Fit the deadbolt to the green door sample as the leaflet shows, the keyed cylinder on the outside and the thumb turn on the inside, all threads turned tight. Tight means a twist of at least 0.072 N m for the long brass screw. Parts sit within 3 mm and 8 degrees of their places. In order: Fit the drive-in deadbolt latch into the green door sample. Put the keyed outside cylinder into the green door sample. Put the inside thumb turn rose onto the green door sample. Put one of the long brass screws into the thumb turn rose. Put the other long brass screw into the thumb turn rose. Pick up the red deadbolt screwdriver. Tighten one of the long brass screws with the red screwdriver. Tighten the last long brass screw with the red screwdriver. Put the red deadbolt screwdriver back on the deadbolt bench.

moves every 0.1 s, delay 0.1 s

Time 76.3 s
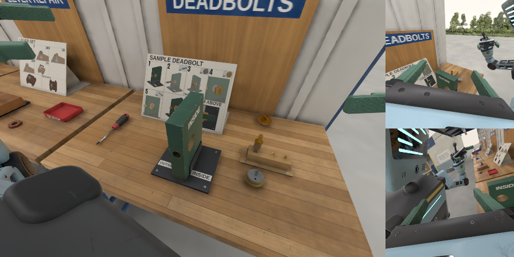C541 R544524276400507503505521598110e603587235 L442512323596507527525524406110e387586306

B498532494
B498530494
B498528495
B498527495
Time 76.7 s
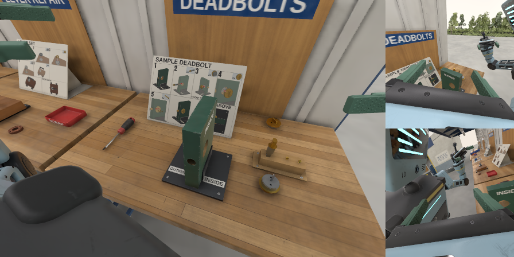C541 R544524276400507503505521598110e603587235 L442512323596507527525524406110e387586306

B498525496
B498523496
B499521496
B499519496
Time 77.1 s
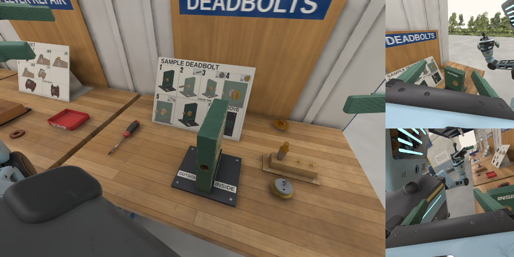C541 R544524276400507503505521598110e603587235 L442512323596507527525524406110e387586306

B499517497
B499514498
B499512498
B499510498
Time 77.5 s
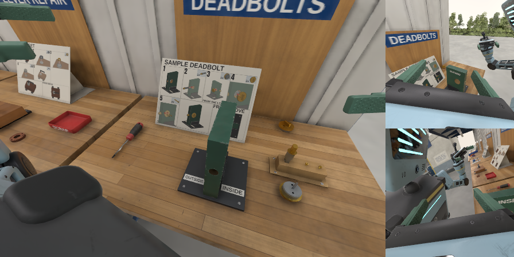C541 R544524276400507503505521598110e604587235 L442512323596506527525524406110e388586305

B500508498
B500505499
hold
hold
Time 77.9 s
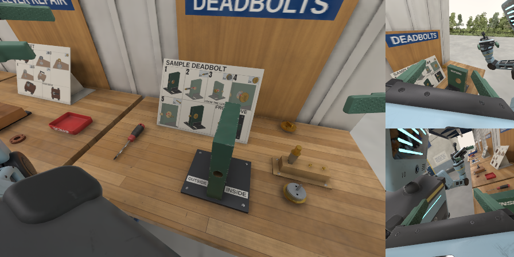C541 R544524276400507503505521598110e603587235 L442512323596507527525524406110e387586306

hold
hold
hold
R503506506500501499460
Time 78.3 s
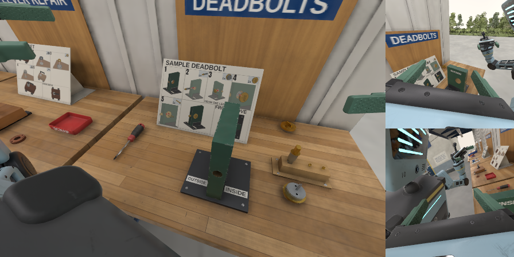C541 R544524276400507503505521598110e603587235 L442512323596507527525524406110e387586306

R507514513500502497460
R509521522500505495460
R507526531500509494460
R504531542500514491465
